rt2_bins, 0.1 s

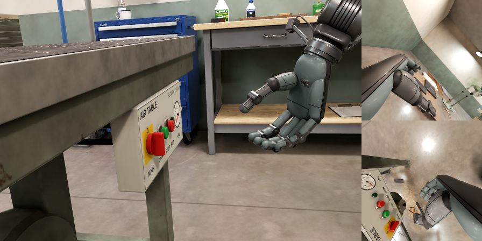R 422 -749 690, 89 -26 -38, -41 -7 -91, 54, tips 18 20 148, 25 92 149, 5 91 149, -15 92 145, -33 95 130. L 538 452 759, 99 -8 -8, -9 -99 -8, 114, tips 18 13 147, 25 -124 148, 5 -124 149, -15 -125 145, -33 -123 122. Camera 855 -293 864, -50 -83 -25, -85 53 -6

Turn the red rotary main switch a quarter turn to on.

0 132 130 127 138 119 122 135 128 128 128 128 128 128 128 128 128 128 128 128 128 128 128 128 128 128 128 128 128 0 128 128 128 128 128 128 128 128 128 128 128 128 128 128 128
